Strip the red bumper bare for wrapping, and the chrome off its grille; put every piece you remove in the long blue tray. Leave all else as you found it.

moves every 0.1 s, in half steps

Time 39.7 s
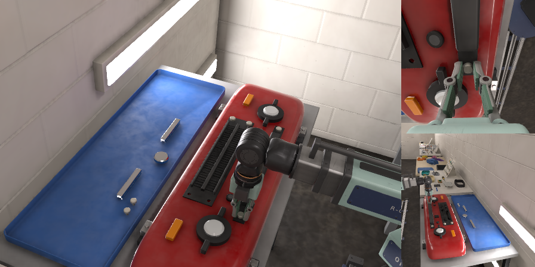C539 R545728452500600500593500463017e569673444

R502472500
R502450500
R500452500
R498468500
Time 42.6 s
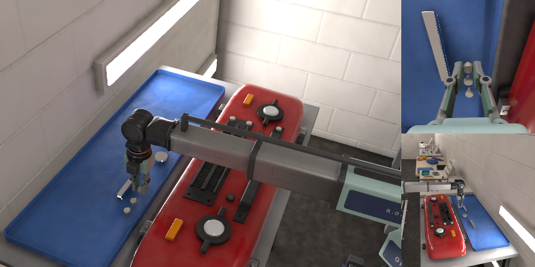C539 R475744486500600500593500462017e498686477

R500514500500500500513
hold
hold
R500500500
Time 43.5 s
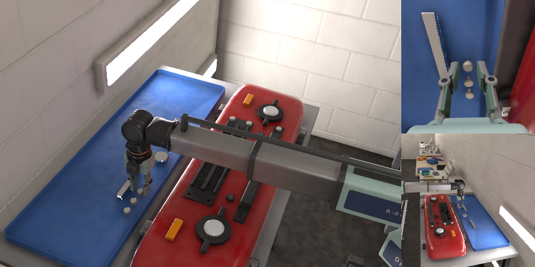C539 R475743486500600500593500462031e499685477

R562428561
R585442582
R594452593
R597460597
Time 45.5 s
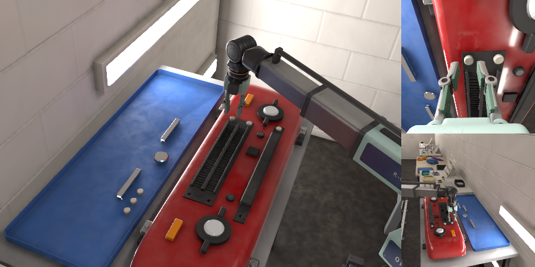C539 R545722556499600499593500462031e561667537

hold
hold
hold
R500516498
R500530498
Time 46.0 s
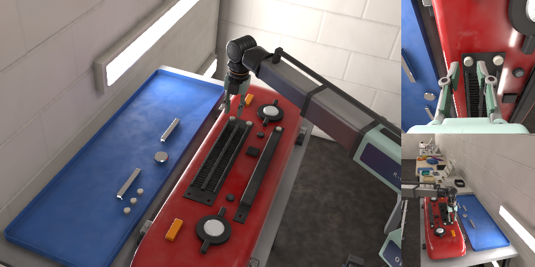C539 R545722556500600500593500462031e561667537

R502536498
R500530500
R500520500
hold
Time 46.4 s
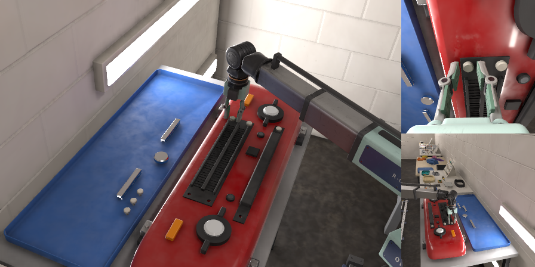C539 R545727556500600500593500462031e561672537

R500504500
R500500500500498500469
hold
hold
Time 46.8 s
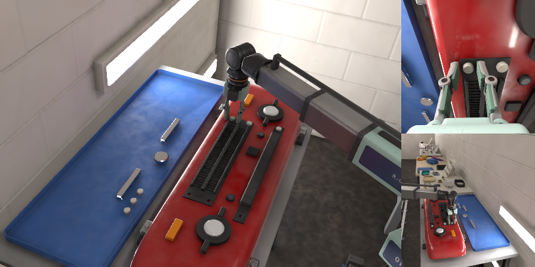C539 R545728556500600500593500463029e561672537

hold
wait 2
R500498500
R500490500
R500480500
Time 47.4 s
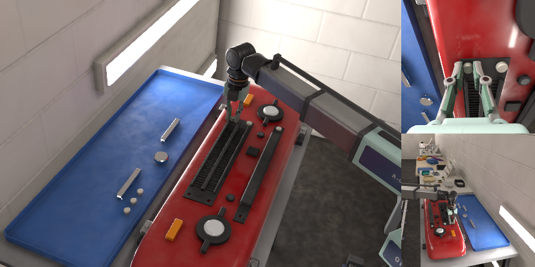C539 R545728556500600500593500463018e561672537

R500460500
R500446500
R500460500
hold
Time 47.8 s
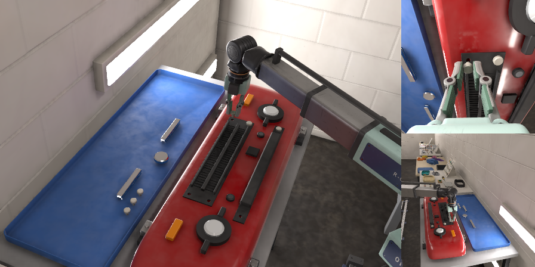C539 R545722556500600500593500463018e561666537

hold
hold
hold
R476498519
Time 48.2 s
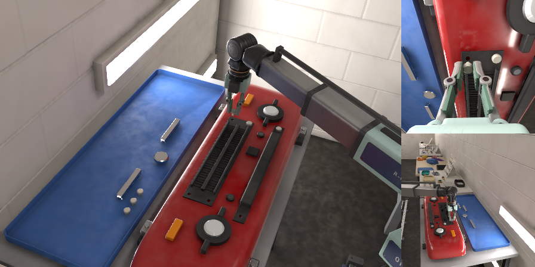C539 R545720556500600500593500463018e561666537

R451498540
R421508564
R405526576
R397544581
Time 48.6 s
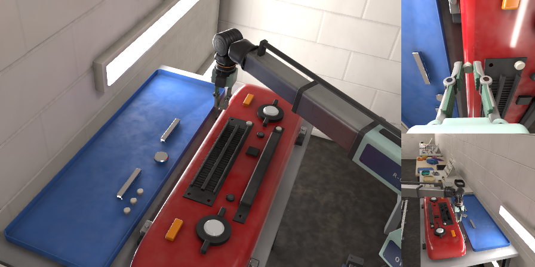C539 R533722565500600499593500463019e551666545

R397558581502502500500
R405572576
R414584569
R436590552
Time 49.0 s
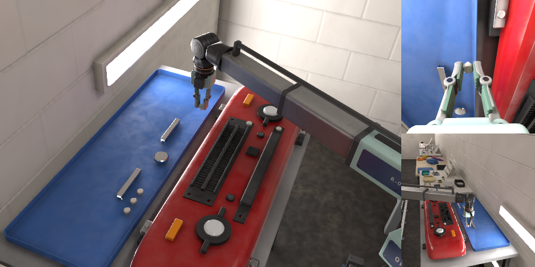C539 R517734578500600500593500462018e536676558

R456586534
R478568517
R491548505
R498526502
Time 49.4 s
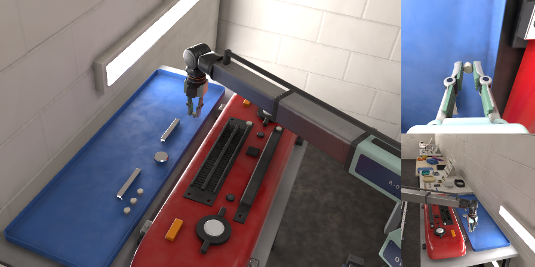C539 R513744581500600500593500462018e530687562

R500514500500500500513
hold
hold
hold
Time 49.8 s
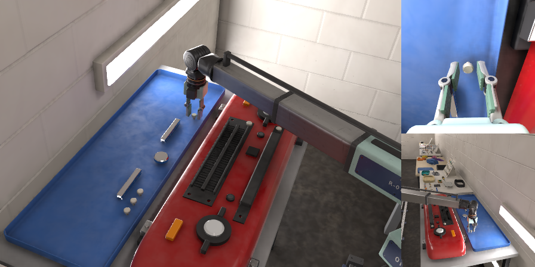C539 R513746581500600500593500462031e530688562

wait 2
R502472500
R506444497
R524418483
R548408468
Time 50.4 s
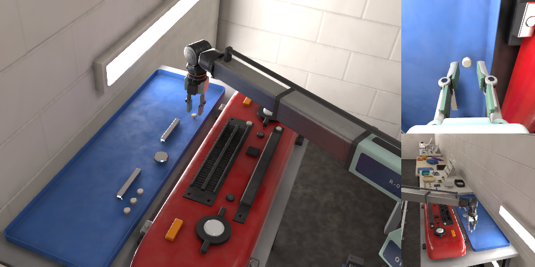C539 R514739580500600500593500462031e531682562

R572416451
R589426440
R598442433
R602452431
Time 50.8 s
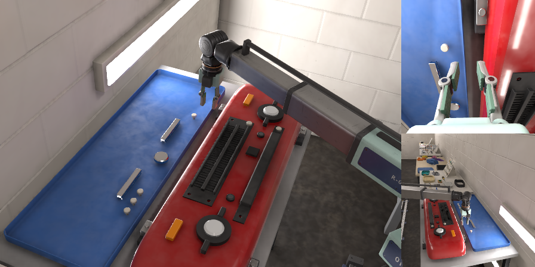C539 R527726572500600500593500462031e544671553

R606460428
R606468426
R608476426
R606486426
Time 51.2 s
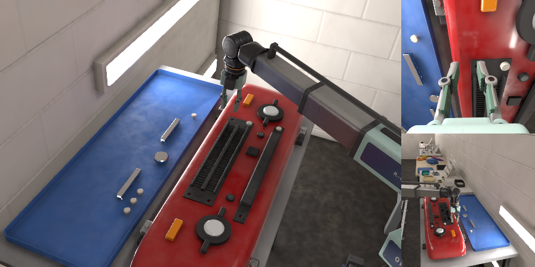C539 R544720560500600500593500462031e560666540

R593502438
R572514451
R543514470
R520510485
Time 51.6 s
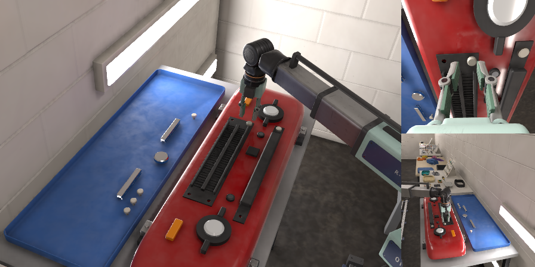C539 R558721551500600500593500462031e573667531

hold
hold
hold
R500516500
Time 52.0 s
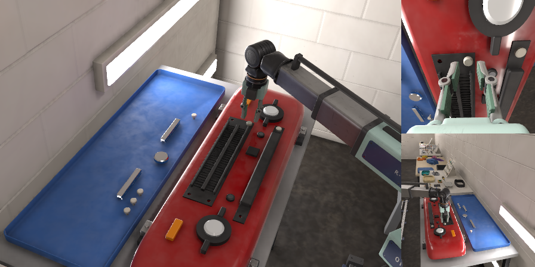C539 R558722550500600500593500462031e574667531

R500530500
R500536500
R500530500
R500518500
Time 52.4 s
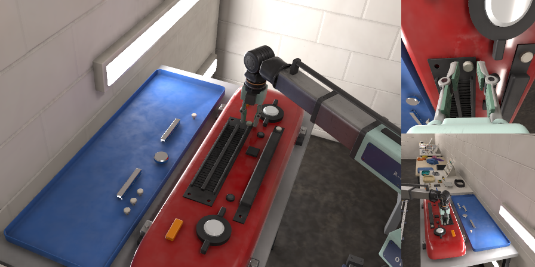C539 R558727550500600500593500462031e574671531

R500510500
hold
R500502500500498500469
hold
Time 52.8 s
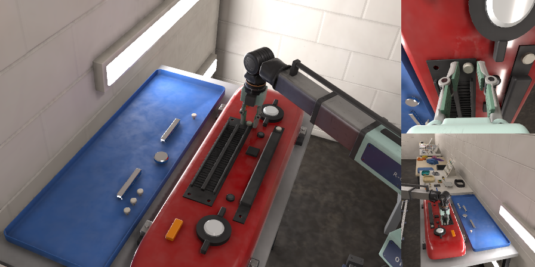C539 R558728550500600500593500463031e574672531

R500500500
hold
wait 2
R500498500
R500490500
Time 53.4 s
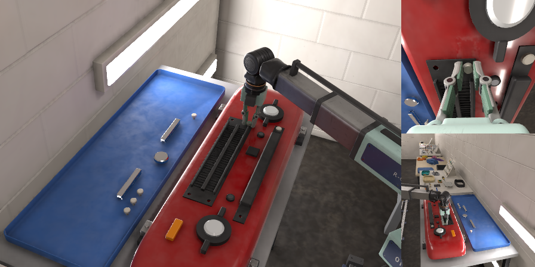C539 R558728550500600500593500463017e574672531

R500480500
R500460500
R500446500
R500460500
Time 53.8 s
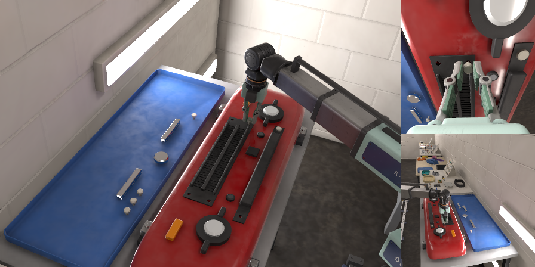C539 R558723550500600500593500463017e574668531

R500478500
hold
R500498500
hold
hold
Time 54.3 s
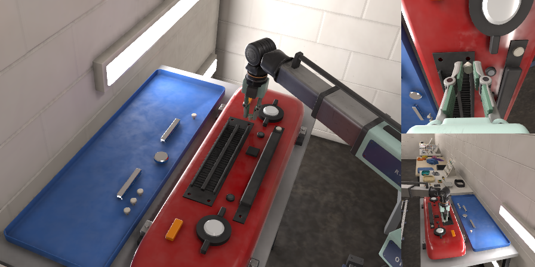C539 R558720550500600500593500463017e574666531

R470498514
R437498528
R399500545
R378504554
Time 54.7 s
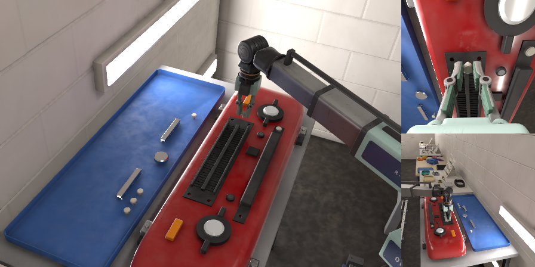C539 R551720554500600500593500463017e566665534

R368510559
R366520559500502502500
R368534557
R374548554
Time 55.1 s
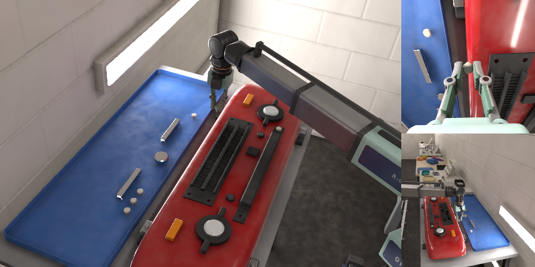C539 R529723563500600500593500463017e546668545

R385568551
R401588543
R431596531
R458592519
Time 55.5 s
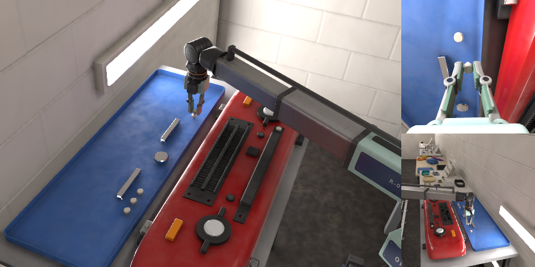C539 R512735571500600500593500462017e530679553

R481570508
R492550503
R498528500500500500500
R500514500500500500513
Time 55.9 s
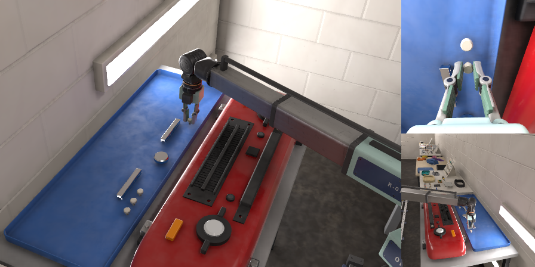C539 R510745572500600500593500462017e527687554

R500506500
hold
hold
hold
hold
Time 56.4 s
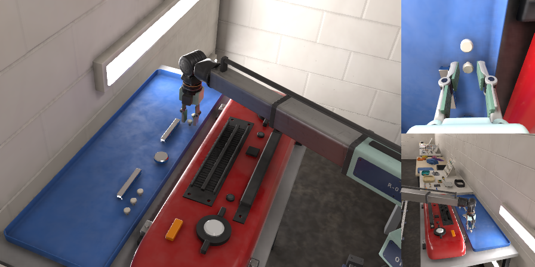C539 R510746572500600500593500462031e527688554

R500472500
R506444497
R527416489
R554408479
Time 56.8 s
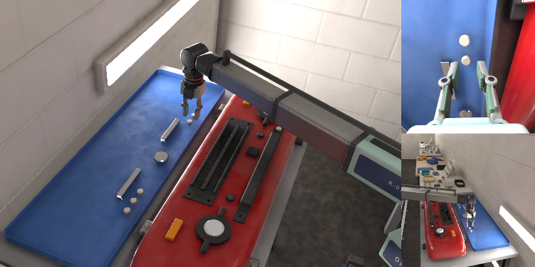C539 R512737571500600500593500462031e528682554

R583416469
R602428463
R614444457
R620454457
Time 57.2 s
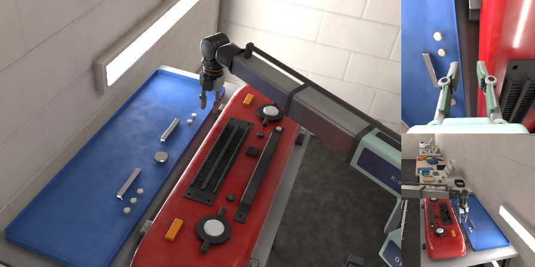C539 R528725565500600500593501462031e543671548

R623464454
R625470454
R625476454
R625480452
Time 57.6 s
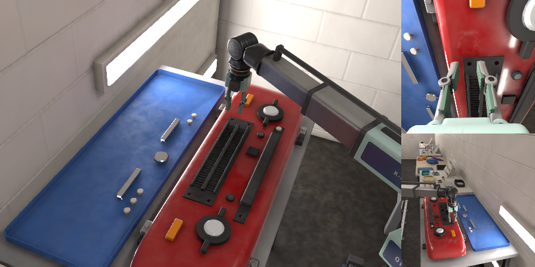C539 R548720558499600500593501462031e562666539

R627486452
R627490452
R627496454
R623502454
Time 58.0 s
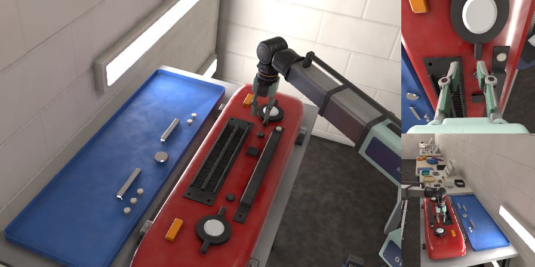C539 R569719550499600500593501462031e581665531

R606512460
R583520467
R550518482
R523512491
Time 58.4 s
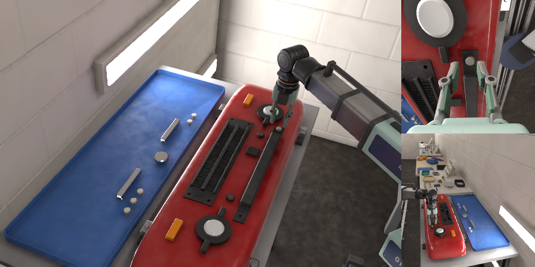C539 R582721545499600500593501462031e595667524

hold
hold
hold
R500516500
R500530500
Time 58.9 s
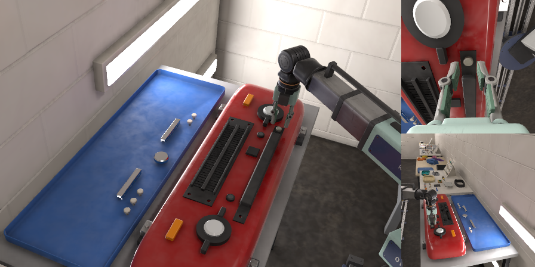C539 R582722545500600500593500462031e596668524

R500536500
R500532500
R500520500
hold
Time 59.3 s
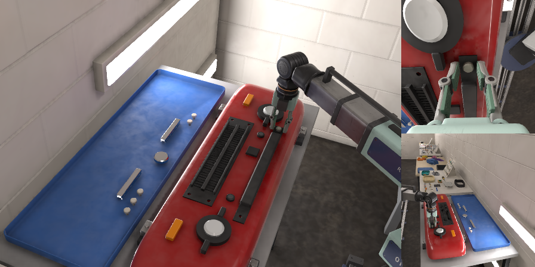C539 R582727545500600500593500462031e596672524

hold
R500500500500498500469
hold
hold
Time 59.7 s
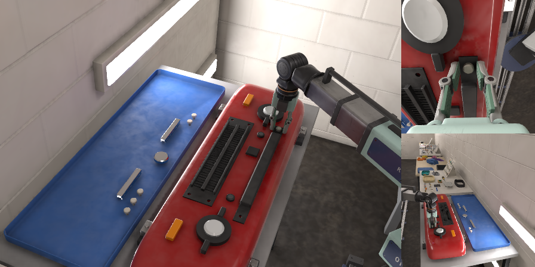C539 R582728545500600500593500463023e596672524

hold
R500500500
hold
R500498500
R500492500
R500480500
R500462500
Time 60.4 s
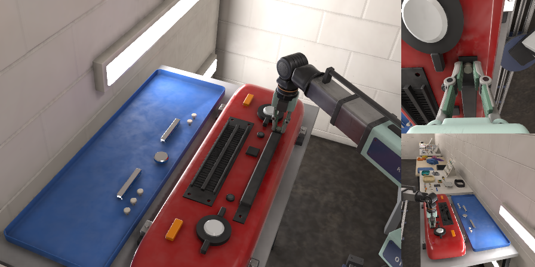C539 R582728545500600500593500463017e596672524

R500446500
R500458500
hold
hold
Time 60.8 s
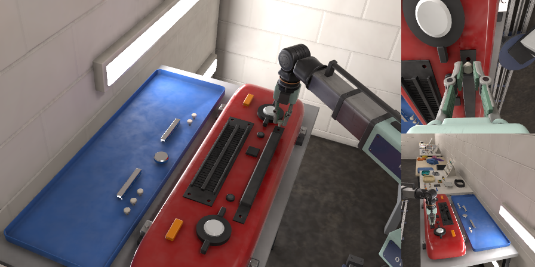C539 R582720545500600500593500463017e596666524

hold
hold
R476486505
R449472512
R414468521
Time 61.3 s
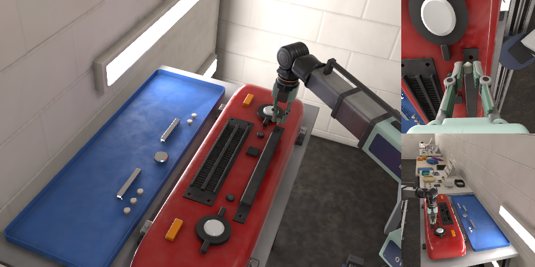C539 R580718545500600500593500463017e593664525

R390478526
R377490530
R371500530500502500500
R369508531
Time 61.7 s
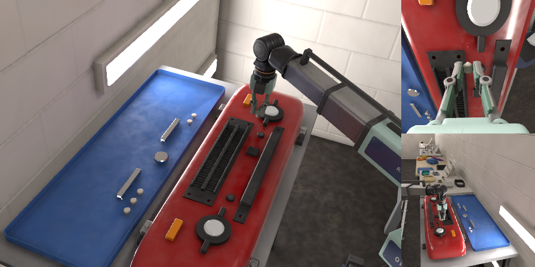C539 R561715550500600500593500463017e576662530

R369514531
R369520531
R371526530
R373532528
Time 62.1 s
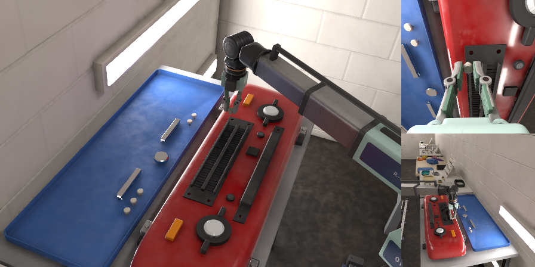C539 R540718555501600500593499462017e556664536

R376540528
R378550527
R384560527
R394574525
